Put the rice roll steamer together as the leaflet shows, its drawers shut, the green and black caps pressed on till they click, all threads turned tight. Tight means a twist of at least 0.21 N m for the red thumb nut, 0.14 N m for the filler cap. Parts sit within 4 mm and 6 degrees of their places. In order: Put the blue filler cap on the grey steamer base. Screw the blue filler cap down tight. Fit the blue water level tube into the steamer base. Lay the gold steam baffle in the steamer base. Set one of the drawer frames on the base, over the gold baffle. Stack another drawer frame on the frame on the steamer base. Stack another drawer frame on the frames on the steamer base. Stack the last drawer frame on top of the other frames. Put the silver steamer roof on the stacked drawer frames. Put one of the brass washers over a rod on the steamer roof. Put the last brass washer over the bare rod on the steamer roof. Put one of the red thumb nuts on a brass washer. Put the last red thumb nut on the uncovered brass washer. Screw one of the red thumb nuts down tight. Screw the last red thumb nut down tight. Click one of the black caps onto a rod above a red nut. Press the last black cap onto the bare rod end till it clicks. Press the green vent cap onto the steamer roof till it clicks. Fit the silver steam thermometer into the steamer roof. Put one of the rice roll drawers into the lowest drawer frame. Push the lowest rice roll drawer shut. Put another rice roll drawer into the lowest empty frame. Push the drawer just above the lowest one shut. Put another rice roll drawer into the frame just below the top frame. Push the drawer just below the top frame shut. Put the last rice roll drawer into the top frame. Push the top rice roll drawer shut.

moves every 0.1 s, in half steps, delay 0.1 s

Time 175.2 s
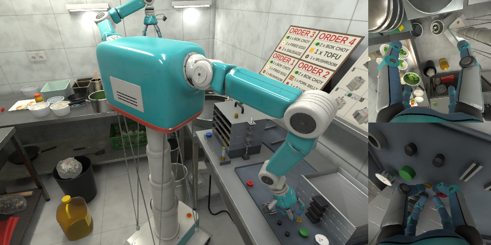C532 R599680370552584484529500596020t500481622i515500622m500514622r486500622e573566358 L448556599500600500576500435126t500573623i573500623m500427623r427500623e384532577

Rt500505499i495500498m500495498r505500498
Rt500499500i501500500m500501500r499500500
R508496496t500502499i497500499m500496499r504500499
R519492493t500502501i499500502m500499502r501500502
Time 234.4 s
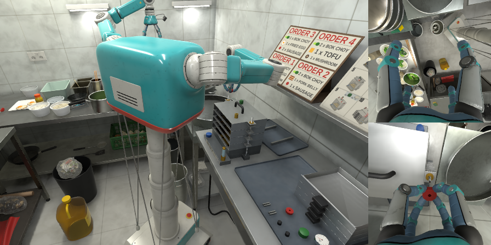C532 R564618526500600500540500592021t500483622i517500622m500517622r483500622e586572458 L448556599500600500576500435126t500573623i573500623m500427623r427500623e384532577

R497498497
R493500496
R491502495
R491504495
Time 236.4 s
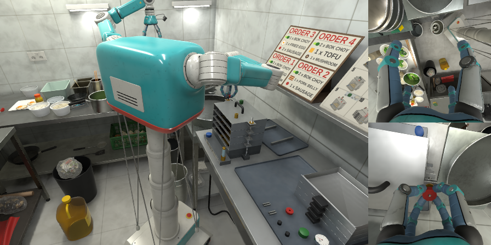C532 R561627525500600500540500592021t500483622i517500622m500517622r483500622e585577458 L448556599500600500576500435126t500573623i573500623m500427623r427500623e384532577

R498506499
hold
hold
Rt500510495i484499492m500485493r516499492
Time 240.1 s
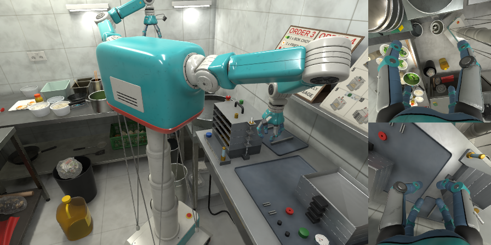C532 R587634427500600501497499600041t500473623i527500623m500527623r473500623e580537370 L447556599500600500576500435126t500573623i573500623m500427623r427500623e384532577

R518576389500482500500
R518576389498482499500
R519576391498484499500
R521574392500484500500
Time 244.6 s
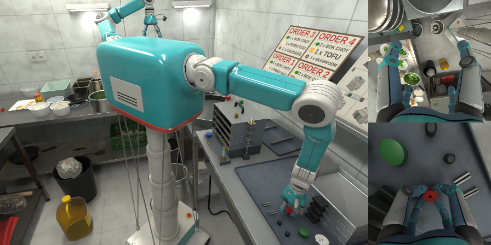C532 R598685377500600500468500595022t500485623i517500623m500519623r482500623e580563366 L448556599500600500576500435126t500573623i573500623m500427623r427500623e384532577

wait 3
R500492500t500511495i487500494m500485493r514500493
R500484500t500512494i486500493m500483492r516500492
R501476498
R500474497i486500493
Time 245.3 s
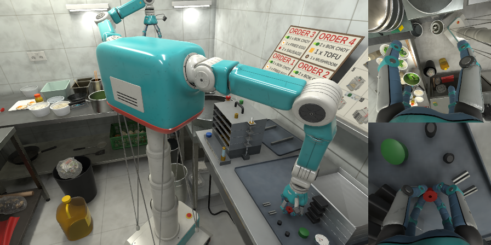C532 R598683377500600500468500595021t500485623i517500623m500519623r482500623e580561366 L448556599500600500576500435126t500573623i573500623m500427623r427500623e384532577

R498478499
R500482500
hold
hold
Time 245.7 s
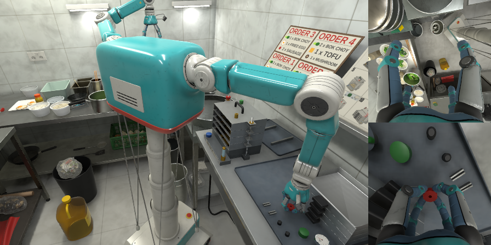C532 R598679377500600500468500595021t500485623i517500623m500519623r482500623e580557365 L448556599500600500576500435126t500573623i573500623m500427623r427500623e384532577

hold
R500496500
R503496503 L501498498 B500500497
R503498505 L506498500 B500500494
R502498507500498500500 L510498501500502500500 B500500490
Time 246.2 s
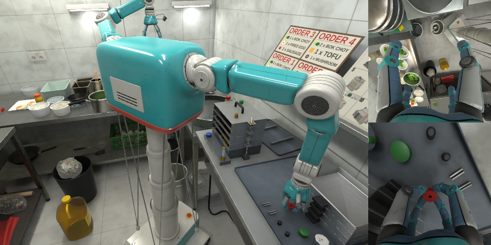C532 R599679377500600500468500595021t500485623i517500623m500519623r482500623e580557365 L448556599500600500576500435126t500573623i573500623m500427623r427500623e384532577

R505498507 L513496500500504500500 B500500486
R506498508500498500500 L513496498500504500500 B500499483
R508498515500496500500 L513498498 B500499482
R515498523500494500500 L513498498500502500500 B500498481
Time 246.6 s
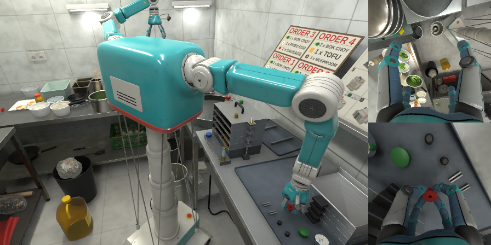C532 R597679375500600500470500595021t500485623i517500623m500519623r482500623e577557362 L455556600500600500572500431126t500573623i573500623m500427623r427500623e391532581

R521498528500494500500t500513493m501483491 L510498498 B500498479
R521498531500494500500 L508498496500502500500 B500497477
R521498534500492500500 L508498496 B500497476
R524498533501492498500 L505498497 B500496476
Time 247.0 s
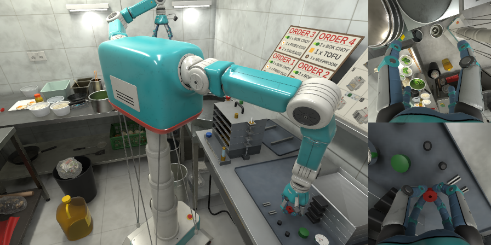C532 R595679373500600500471500596021t500485623i517500623m500519623r482500623e572559357 L466556600500600500567500426126t500573623i573500623m500427623r427500623e401532587

R527498536501492498500 L504498498 B500495476
R527498539500490500500 L503498497 B500494477
R527498539500490500500 B499494478
R527498539500492500500 L500498497 B499493479
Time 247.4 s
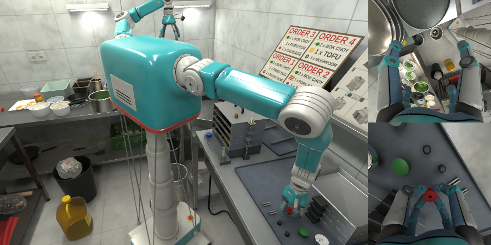C532 R595679372500600500472500596021t500485623i517500623m500519623r482500623e566562353 L477556600500600500561500421126t500573623i573500623m500427623r427500623e411532592

R526498538498492499500 L495496496 B499492480
R524498536500492500500i487501494m501483492r515501493 L494496495 B498491484
R526498535500492500500 L491498498500498500500 B497491486
R519498527500492500500i487501494m501483492r515501493 L490498497 B497490485
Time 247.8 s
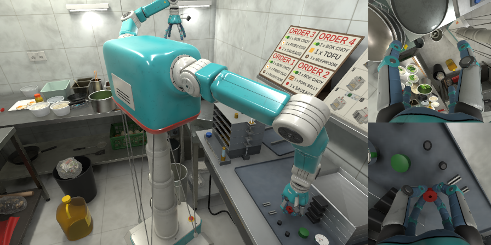C532 R596679374500600500471500596021t500485623i517500623m500519623r482500623e563566350 L485556599500600500556500417126t500573623i573500623m500427623r427500623e418532595

R514496520i487501494m501483492r515501493 L490496497501498498500 B497490488
R513498519500496500500i487501494m501483492r515501493 L491496498 B497489491
R513498519500496500500i487501494m501483492r515501493 L490498499500498500500 B497488494
R510496513500496500500i487501494m501483492r515501493 L487498500
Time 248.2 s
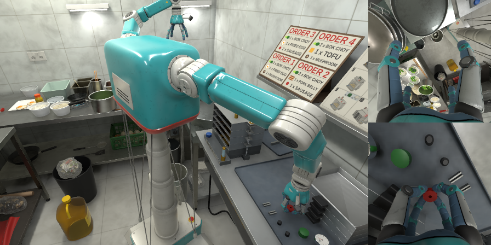C532 R597679375499600500470500595021t500485623i517500623m500519623r482500623e560569350 L488556598501600500555500416126t500573623i573500623m500427623r427500623e421532597

R508496509i487501494m501483492r515501493 L484496500500496500500
R506498508501498498500i487501494m502483492r515501493 L486496498
R505498507i487501494m502483492r515501493 L491498498
Ri487501494m502483492r515501493
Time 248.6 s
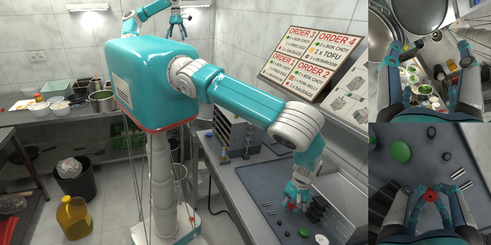C532 R599679376500600500469500595021t500485623i517500623m500519623r482500623e561570350 L486556598501600500556500417126t500573623i573500623m500427623r427500623e420532597

Ri487501494m502483492r515501493
Ri487501494m502483492r515501493
Ri487501494m502483492r515501493
Ri487501494m502483491r515501493
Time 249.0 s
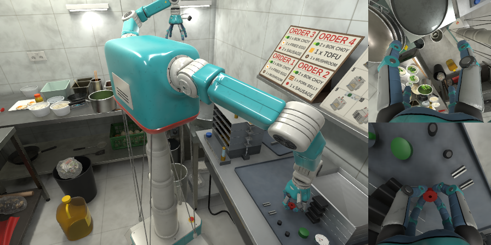C532 R599679377500600500469500595021t500485623i517500623m500519623r482500623e561570351 L486556598500600500556500417126t500573623i573500623m500427623r427500623e419532597

Ri487501494m502483491r515501493
R500496500i487501494m502483491r515501493 L500500497500498500500t500497500i497500500m500503500r503500500 B500500500
R496478505500496500500i488501494m502483491r515501493 L513514485498484496500t500488500i488500500m500512500r512500500e497494497
R497456513500488500500t500514492i488501494m502483491r515501493 L533532470498464490500t500488500i488500500m500512500r512500500e498496499
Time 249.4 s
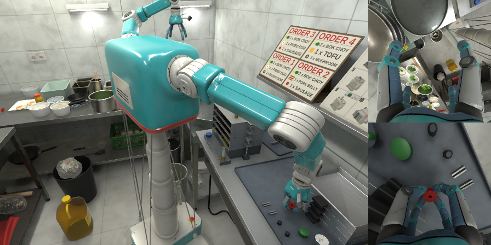C532 R600678377500600500468500595021t500485623i517500623m500519623r482500623e562569351 L487557598501600500558499418126t500571623i571500623m500429623r429500623e420531597

R487442531500472500500i488501494m502483491r515501493 L541544451498444490500t500490500i489500500m500511500r511500500e513504503
R476436553501452498500i488501494m502483491r515501493 L551552436496428492500t500493500i489500500m500511500r511500500e536510507
R472432576500432500500i488501495m502483492r515501493 L569558428495416496500t500495500i489500500m500511500r511500500e562512508
R472426592500420500500i488501495m502483492r515501493 L582562422494408500500t500495500i489500500m500511500r511500500
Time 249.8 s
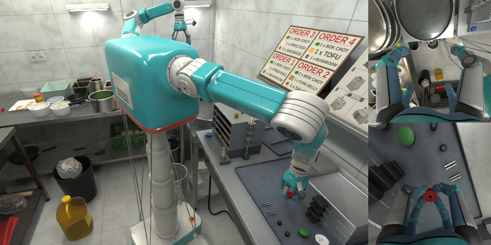C532 R596667384501600501449500586021t500485623i517500623m500519623r482500623e561562349 L496566588507600500584494446102t500558624i558500624m500442624r442500624e423532597

R472422602500414500500i488501495m502483492r515501493 L586562421493402502500t500495500i489500500m500511500r511500500
R470420603500410500500i487501494m502482491r515501493 L583560418493400502500t500493500i489500500m500511500r511500500
R467422603500408500500t500514492i486501493m502481490r516501492 L580558415495400503500t500492500i488500500m500512500r512500500
R466422602500410500500t501515492i485501493m502481490r516501492 L582558415496400505500t500491500i488500500m500512500r512500500
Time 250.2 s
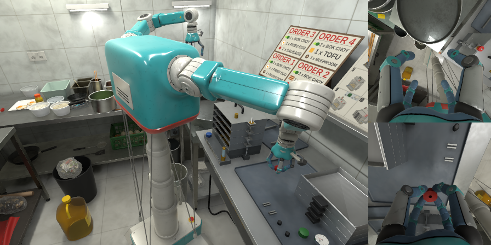C532 R590651405501600500407501538021t500485623i517500623m500519623r482500623e564556352 L514580571505600500599495514083t500551624i544500624m500456624r456500624e444536597

R469422605500408500500i485502493m502480490r517502492 L585560415497400503500t500491500i488500500m500512500r512500500
R469422605500408500500t501515491i485502492m502480489r517502491 L584562416497400503500t500490500i489500500m500511500r511500500
R467424603500410500500t501516491i484502492m502479489r518502491 L581560419497400500500t500488500i494500500m500506500r506500500e598522446
R466426602500410500500i484502492m502479489r518502491 L580558418497400500500t500487500i496500500m500504500r504500500e596524437
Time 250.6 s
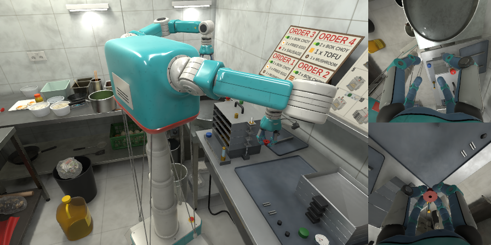C532 R583634428501600500405501469021t500485623i517500623m500519623r482500623e571558361 L532594553502600500563499578058t500540624i531500624m500469624r469500624e468541589

R468432593500416500500i484502492m502479489r518502491 L578558420499404502500t500497499i495500499m500505499r505500499e593528427
R473438585500426500500i484502492m503479489r518502491 L577560421500406503500t500494498i488500496m500512496r512500496
R477454570500438500500i484502492m503479489r518502491 L569554428499416502500t500496500i500500499m500500499r500500499
R482468555500450500500i484502492m503479489r518502491 L557550438500428500500i503500501m500497501r497500501
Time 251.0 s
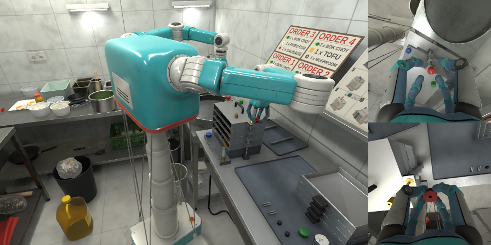C532 R576620449500600500441500419020t500485623i517500623m500519623r482500623e580560377 L550607536500600500495500600041t500531623i524500623m500476623r476500623e488547574

R485490537500466500500i484502492m503479489r518502491 L539548457500448500500
R489508522500480500500i484502492m503479489r518502491 L522544474500468500500
R494510510i484502492m503479489r518502491 L510526488500484500500i501500500m500499500r499500500
R497502503500498500500i484502492m503479489r518502491 L501508496
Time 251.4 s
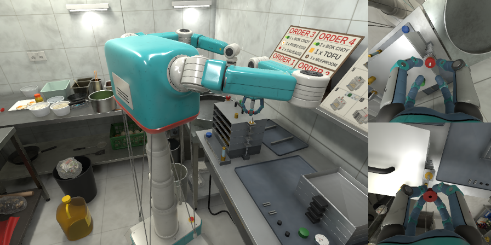C532 R573618458500600500467500406020t500485623i517500623m500519623r482500623e583561387 L560618526499600500456500590039t500526623i526500623m500474623r474500623e498554561

R498498499i484502492m503479489r518502491
Rt501516491i484502492m503479488r518502491
R498498499t501516491i484502492m503479488r518502491
Ri484502492m503478488r518502491
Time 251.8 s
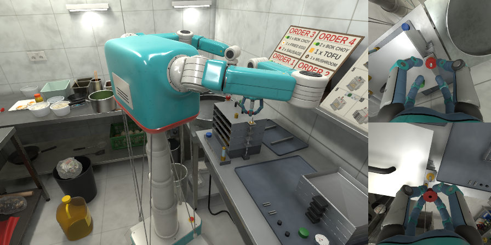C532 R573618458500600500468500405020t500485623i517500623m500519622r482500623e583562387 L560620525499600500454500589040t500526623i527500623m500473623r473500623e498555561

Ri484502492m503479489r518502491 L498496499
Ri484502492m503479488r518502491 L498494499
Ri484502492m503479488r518502491
Ri484502492m503479488r518502491
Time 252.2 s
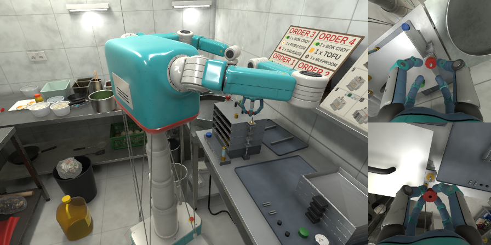C532 R573618458500600500467500405020t500485623i517500623m500519622r482500623e583562387 L561620525499600500454500589040t500526623i527500623m500473623r473500623e498555561

Ri484502492m503479488r518502491
Ri484502492m503479488r517502491
R500498500i484502492m503479488r517502491 L498498499500498500500
R503502500i484502492m503479488r517502491 L498504499500494500500
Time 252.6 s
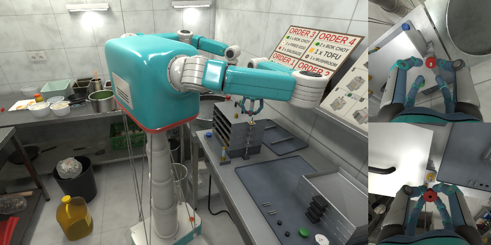C532 R573618458500600500467500405020t500485623i517500623m500519622r482500623e583562387 L561619525499600500454500589040t500526623i527500623m500473623r473500623e498555561

R504504501i484502492m503479488r517502491 L497508500500490500500
R506504502t501516490i484502492m503479488r517502491 L499508502501488498500
R506504502t501516490i484502492m503479488r517502491 L499508502501488498500
R506504502t501516490i484502492m503479488r517502491 L500508500500490500500
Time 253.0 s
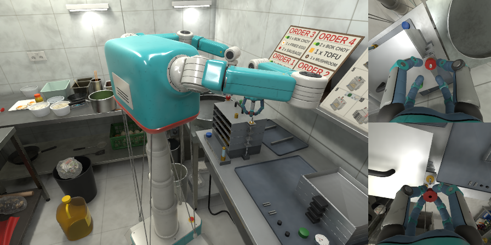C532 R575619459500600500467500405020t500485623i517500623m500519622r482500623e583562388 L561621526500600500448500585040t500526623i527500623m500473623r473500623e498555561

R506504502i484502492m503478488r517502491 L500508500500490500500
R506504502t501516491i484502492m503478489r517502492 L500508500500488500500
R503504503t501516491i484502492m503478488r517502492 L498508499500488500500
R502502501t501516491i484502492m503478488r517502492 L498508499500488500500
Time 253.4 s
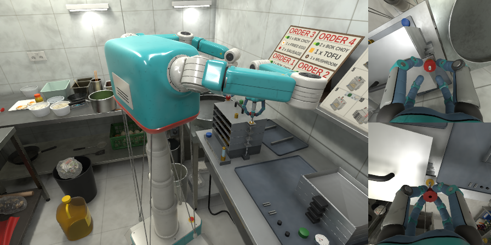C532 R576621459500600500467500406020t500485622i517500623m500519622r482500623e583563388 L561624526500600500441500581040t500526623i527500623m500473623r473500623e498557560

R502504501t501516491i484503492m503478488r517503492 L498508499500488500500
R500506500t501516491i484503492m503478488r517503491 L498508499500490500500
R498508499t501516491i484503492m503478488r517503491 L498508499500492500500
R498508499t501516491i484503492m503478488r517503492 L498508499500494500500
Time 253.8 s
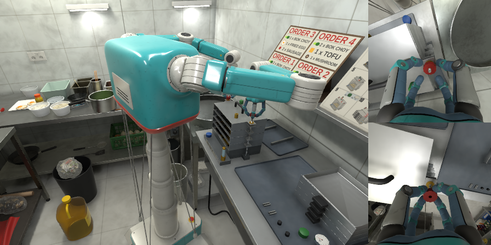C532 R577623460500600500467500405020t500485622i517500623m500519622r482500623e583564389 L561626526500600500434500575040t500526623i527500623m500473623r473500623e498558560

R498508499t501516491i484503492m503478488r517503492 L497508500
R498508499t501516491i484503492m503478488r517503492 L497508500
R498508499t501516491i484503492m503478488r517503492 L498506499
R498508499t501516491i484503492m503478488r517503492
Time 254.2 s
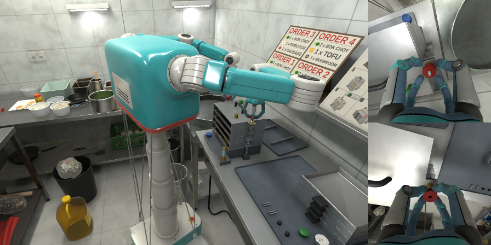C532 R577625460500600500467500405020t500485622i517500623m500519622r482500623e583565389 L561628526500600500432500573040t500526623i527500623m500473623r473500623e498560560

R497510497t501516491i484503492m503478488r517503492
R497510497t501516491i484503492m503478488r517503492
R497508500t501516491i484503492m503478488r517503492
R498508499t501516491i484503492m503478488r517503492
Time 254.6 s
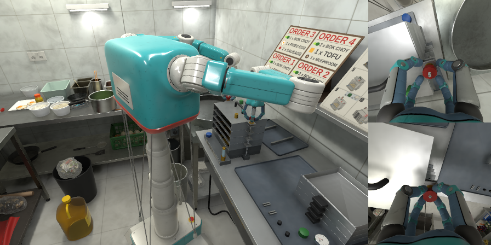C532 R577628460500600500467500405020t500485623i517500623m500519622r482500623e583567389 L561629526500600500432500573040t500526623i527500623m500473623r473500623e498560560

R498506499t501516491i484503492m503478488r517503492
Rt501517490i483503491m503477487r518503491
Rt501518490i481503491m503476486r519503490
Ri481503491m503476486r519503490
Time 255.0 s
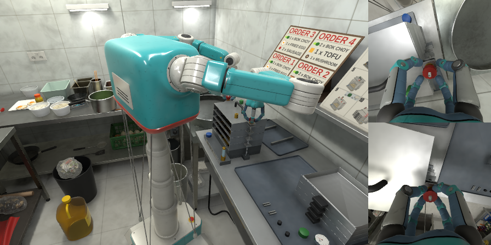C532 R577629460500600500467500405020t500485623i517500623m500519622r482500623e583567389 L561629526500600500432500573040t500526623i527500623m500473623r473500623e498560560

Ri482503491m503477487r519503490
R498498499t501518489i482503490m503477487r519503490
Rt501518489i481503490m503477487r519503490
Rt501518489i481503490m503477487r519503490
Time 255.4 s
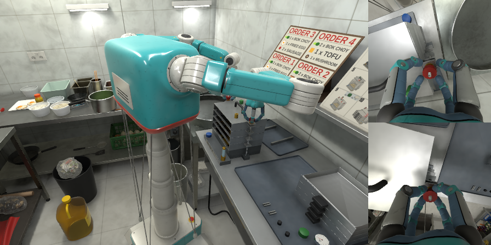C532 R577629460500600500467500405020t500485623i516500623m500519622r482500623e583567389 L561629526500600500432500573040t500526623i527500623m500473623r473500623e498560560

Rt501518489i482503490m503477487r519503490
R498498499t501518489i482503490m504477487r519503490
Rt501518489i482503490m504477487r519503490
Ri482503491m504477487r519503490
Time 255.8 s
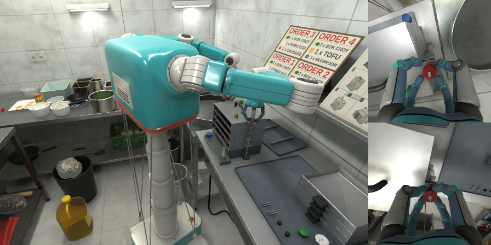C532 R577629460500600500467500405020t500485623i516500623m500519622r482500623e583567389 L561629526500600500432500573040t500526623i527500623m500473623r473500623e498560560

Ri482503491m504477487r519503490
Rt501518489i483503491m504477487r519503490 Lt500495500i496500500m500504500r504500500
R498500499500506500500t501517490i483503491m504478488r518503491 L498498499500506500500t500494500i490500500m500510500r510500500
R497502497500512500500t501517490i483503491m504478488r517503491 L498498499500512500500t500494500i492500500m500510500r508500500
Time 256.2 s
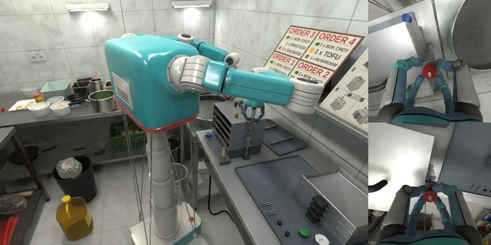C532 R577629460500600500467500405020t500485623i516500623m500519622r482500623e583567389 L561629526500600500432500573038t500525624i526500623m500474623r474500623e498560560

R497502497500516500500t501516491i484503492m504478489r517503492 L498498499500518500500t500494500m500505500
R497502497500526500500t501516491i485503493m504479489r516503492 L498498499500526500500t500495498i495500498m500505498r505500498
R496502499500560500500t501516491i484503492m504479489r516503492 L497498500498558499500t500487493i481500490m500519490r519500490
R496502499502594501500t501516491i484503492m504479489r516503492 L497498497500592497500t500480488i471500481m500529481r529500481
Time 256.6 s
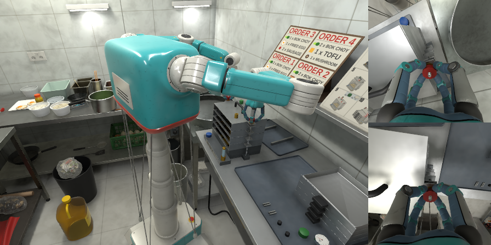C532 R577629460500600500455500411020t500485623i516500623m500519622r482500623e583568389 L561629526499600500443500582024t500518623i519500623m500481623r481500623e498560559

R496502499502608501500t501516491i485503492m504479489r516503492 L498496499501608498500t500477485i468500477m500533476r533500476
R496502499500610500500t501516491i485503493m504479489r515503493 L498496499500610500500t500475483i466500473m500535472r535500472
R494502500500612500500t501516491i484503492m504479489r515503493 L498496499498612499500t500475482i465500472m500536471r536500471
R494502500502612501500t501516491i483503492m504479489r516503492 L497494497498612499500t500474482i465500471m500536470
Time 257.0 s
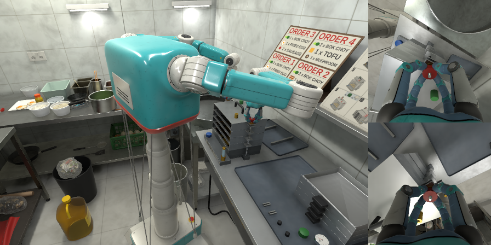C532 R577629460501600500406500465020t500485623i517500623m500519622r483500623e582570388 L561629526500600500514500599019t500516622i516500622m500483622r483500622e498560560

R494502500502612501500t501516491i483503492m504479489r516503493 L497494497498610499500t500474481i464500470m500537469r537500469
R495502503502612501500t501516491i483503492m504479489r516503493 L497494497500610500500t500473481i463500469m500537468r537500468
R495502503502612501500t501516491i484503492m504479489r516503493 L497494497500612497500
R495502503502612501500t501516491i485503493m504479489r515503493e497514503 L496494499500612497500
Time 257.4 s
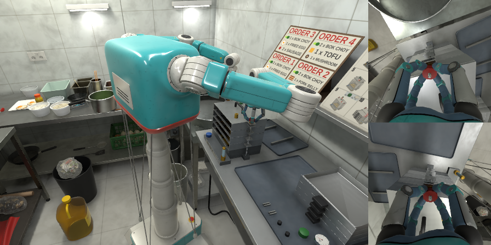C532 R577629459500600499411501546020t500485623i517500623m500519622r483500623e582574388 L561629526499600500583500556019t500516622i516500622m500484622r484500622e498561560

R496502505502612501500t501516491i485503493m504480489r515503492 L496494499498612499500
R496502505502612501500t501516491i485503493m504480489r515503493 L496494499500612500500
R496502505502614501500t501516491i485503492m504480489r514503493 L496494499500612500500
R498500506501612498500t501516491i483503491m504479488r515503492 L496494499500610500500
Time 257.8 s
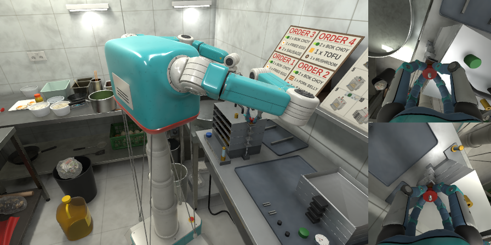C532 R577629459500600500475500597020t500485623i517500623m500518622r483500623e581577388 L561630526500600500597500476019t500516622i516500622m500484622r484500622e498561560

R498500506501612498500t501517490i482503491m504478487r516503492 L496494499498610499500
R499500504503612500500t501518490i481503491m504477487r518503491 L496494499498610499500
R499500504502612501500t501519489i480503490m504476486r520503490 L497494500500610500500
R499500504502612501500t501520488i480503489m504475485r520503489 L497494500500612500500
